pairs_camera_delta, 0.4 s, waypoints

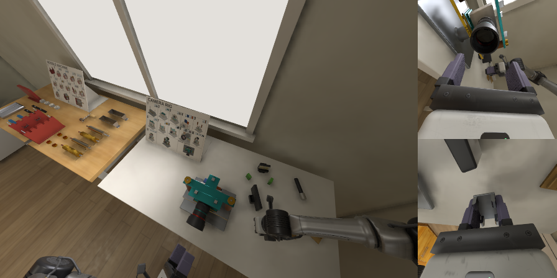R 232 386 606, 0 60 80, 100 6 -4, 32. L -88 406 494, 48 -68 56, 45 -35 -82, 82. Base. Camera 779, 0 -60 -80

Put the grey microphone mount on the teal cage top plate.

R: position x=-27 y=-74 z=-81 rotation rx=-0.2 ry=+4.1 rz=+5.6 grip=-32 | L: position x=+0 y=+0 z=+0 | base forward=+0 left=+0 turn_left=+0.0
